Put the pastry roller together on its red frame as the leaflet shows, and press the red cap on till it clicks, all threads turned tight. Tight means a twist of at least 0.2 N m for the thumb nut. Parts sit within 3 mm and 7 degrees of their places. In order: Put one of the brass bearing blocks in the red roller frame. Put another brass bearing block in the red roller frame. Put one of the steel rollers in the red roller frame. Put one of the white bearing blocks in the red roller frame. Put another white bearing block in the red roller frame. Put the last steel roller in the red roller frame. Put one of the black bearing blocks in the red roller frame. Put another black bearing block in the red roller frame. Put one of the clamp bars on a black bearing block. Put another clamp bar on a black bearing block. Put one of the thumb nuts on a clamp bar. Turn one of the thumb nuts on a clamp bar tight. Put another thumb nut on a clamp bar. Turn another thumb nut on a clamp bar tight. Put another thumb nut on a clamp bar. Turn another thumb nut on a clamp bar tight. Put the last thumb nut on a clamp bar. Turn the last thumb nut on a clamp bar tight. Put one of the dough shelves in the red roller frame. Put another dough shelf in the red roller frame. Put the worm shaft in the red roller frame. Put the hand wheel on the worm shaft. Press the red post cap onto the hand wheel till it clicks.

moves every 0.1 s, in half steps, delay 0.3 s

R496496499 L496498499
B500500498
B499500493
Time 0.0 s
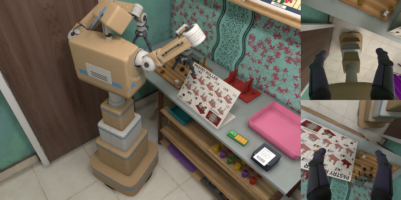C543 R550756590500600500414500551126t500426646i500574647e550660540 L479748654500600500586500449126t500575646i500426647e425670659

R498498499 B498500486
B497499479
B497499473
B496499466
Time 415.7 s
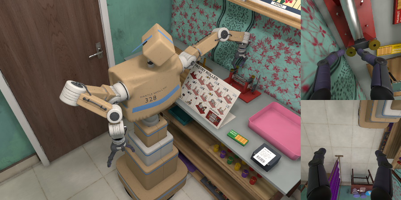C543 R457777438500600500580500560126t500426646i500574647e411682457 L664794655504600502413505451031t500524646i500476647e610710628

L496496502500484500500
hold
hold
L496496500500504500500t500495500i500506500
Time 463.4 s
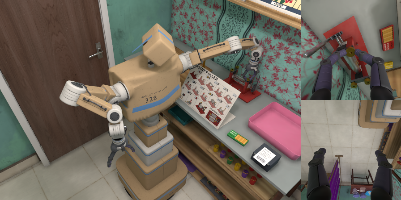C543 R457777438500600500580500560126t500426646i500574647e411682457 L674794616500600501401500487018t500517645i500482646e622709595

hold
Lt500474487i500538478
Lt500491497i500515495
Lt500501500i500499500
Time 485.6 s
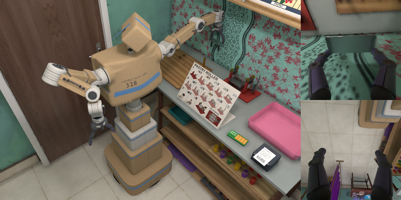C543 R428777471500600500580500560126t500426646i500574647e382682490 L633772719514598510440500580105t500562647i500441647e575710667

B524500500
B531500499
B537500499
B542500499
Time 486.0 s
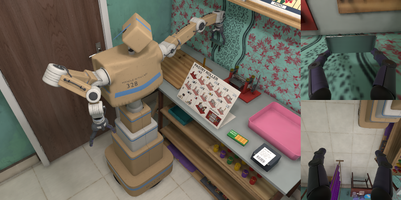C543 R430777469500600500580500560126t500426646i500574647e384682487 L635772717514598510440501580105t500562647i500441647e578710664

B546500499
B549500499
B550500500
B550500499
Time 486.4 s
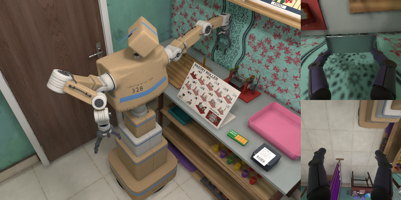C543 R440777455500600500580500560126t500426646i500574647e396682471 L647772702514598510440500580105t500562647i500441647e590710648

B552500499
B550500499
B547499499
B543499499
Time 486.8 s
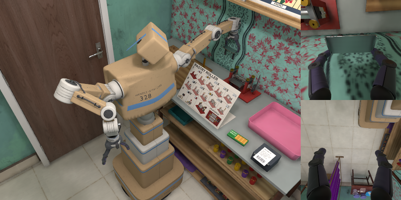C543 R453777437500600500580500560126t500426646i500574647e409682454 L660772684514598510440500580105t500562647i500441647e604710630

L494496504500500500500 B540500500
B535500500
B529500499
B522500499
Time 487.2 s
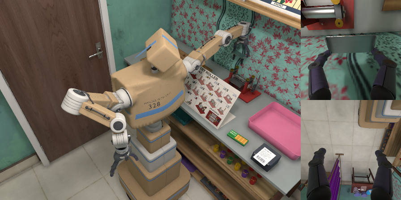C543 R463777423500600500580500560126t500426646i500574647e417682442 L671772669514598510441500580105t500562647i500441647e613710618

B514500500
B507500500
hold
L496496500
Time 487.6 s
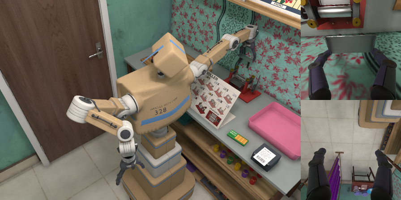C543 R471777413500600500580500560126t500426646i500574647e425682432 L679772658514598511441500580105t500562647i500441647e621711608

hold
hold
hold
hold
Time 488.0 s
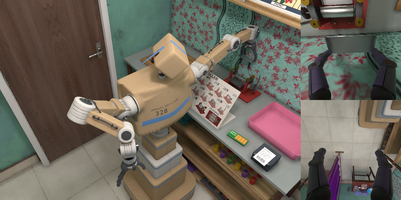C543 R472777412500600500580500560126t500426646i500574647e426682431 L680772658514598510441500580105t500562647i500441647e622711606

hold
L499494484
L503494464
L503502456
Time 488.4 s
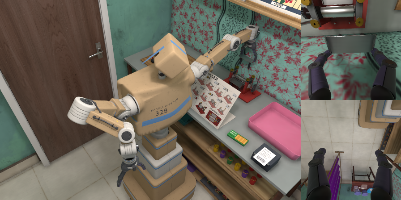C543 R472777411500600500580500560126t500426646i500574647e426682431 L680772657514598511441500580105t500562647i500441647e622711606

L503514458498500502500
L502532468
L502548476
L499548486
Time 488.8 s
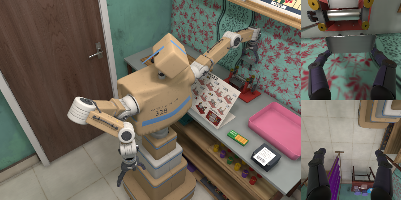C543 R472777411500600500580500560126t500426646i500574647e426682431 L681774649514599510441500580105t500562647i500441647e621703603

L499540492
L498530496
L496522498
L496514500
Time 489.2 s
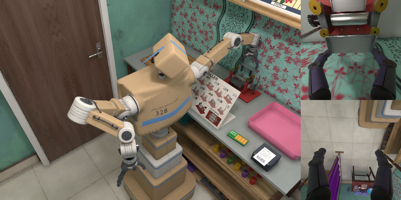C543 R472777412500600500580500560126t500426646i500574647e426681431 L682784646513599510441500580105t500562647i500441647e622706603

L496510502
L498506502
L496502500
L496500500
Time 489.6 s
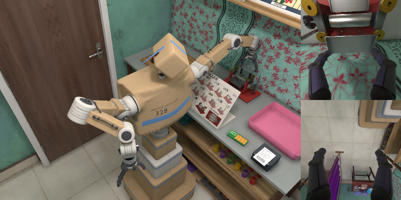C543 R472777411500600500580500560126t500426646i500574647e426682431 L682789645513599510441500580105t500562647i500441647e622708604

hold
hold
hold
L498508498502500496500t500458497i500563487
L498520498504500494500
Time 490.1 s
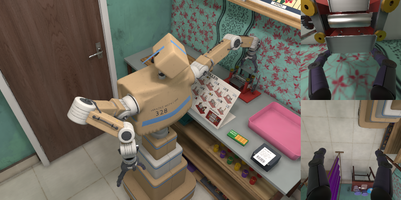C543 R472777411500600500580500560126t500426646i500574647e426682431 L682790645513599510441500580105t500562647i500441647e622708604

L498526500
L496528500
L496522500
L496514500
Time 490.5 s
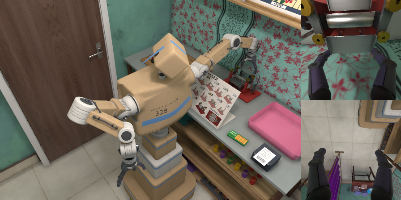C543 R472777411500600500580500560126t500426646i500574647e426682431 L682793645516598512441500580105t500562647i500441647e622708605

L498508500
L498504500
hold
L496498500
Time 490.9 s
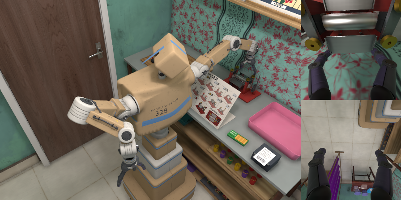C543 R472777411500600500580500560126t500426646i500574647e426682431 L682798645515598512441500580105t500562646i500441647e622711605

hold
hold
L498506502
L498516500
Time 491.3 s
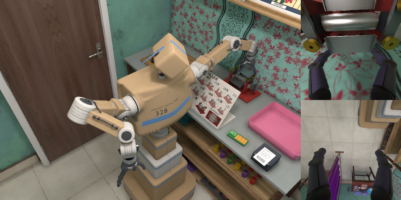C543 R472777411500600500580500560126t500426646i500574647e426682431 L682799645516598512441500580105t500562646i500441647e622712605

L498518500
L498512502
L496508502
L496504500
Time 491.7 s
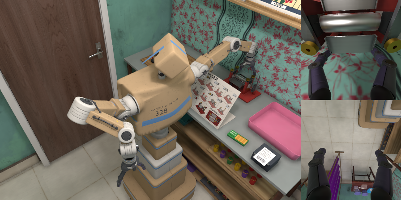C543 R472777411500600500580500560126t500426646i500574647e426682431 L682802645516598512441500580105t500562646i500441647e623714606

L496500500
hold
hold
L498508500
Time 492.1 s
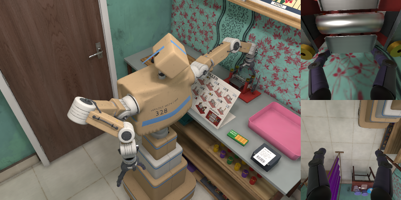C543 R472777411500600500580500560126t500426646i500574647e426682431 L682804645516598512441500580105t500562646i500441647e623715606

L498520500
L496522500
L496518500
L496512500
L498508500
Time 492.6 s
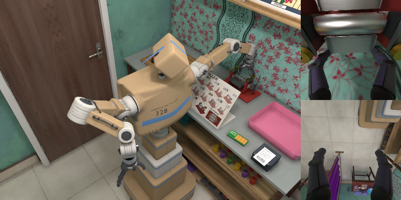C543 R472777411500600500580500560126t500426646i500574647e426682431 L682807645515598512441500580105t500562646i500441647e624717606

hold
L496498502
hold
hold
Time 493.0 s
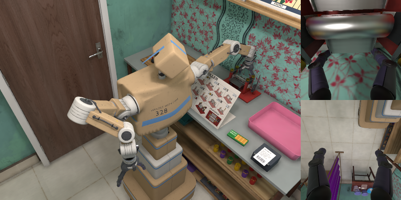C543 R472777411500600500580500560126t500426646i500574647e426682431 L682811645516598512441500580105t500562646i500441647e624720606

Lt500469501i500549495
Lt500489501i500517501
Lt500501500i500499500
Lt500503500i500497500
L498498500t500505500i500496501
Lt500507499i500492500
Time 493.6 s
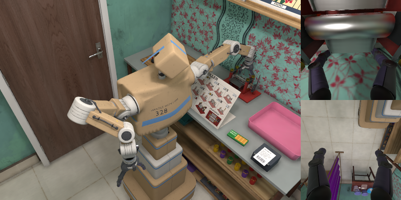C543 R472777411500600500580500560126t500426646i500574647e426682431 L682811645516598512441500580107t500563646i500440647e624720606

Lt500505500i500495500
Lt500501500
L498492500
L500478502
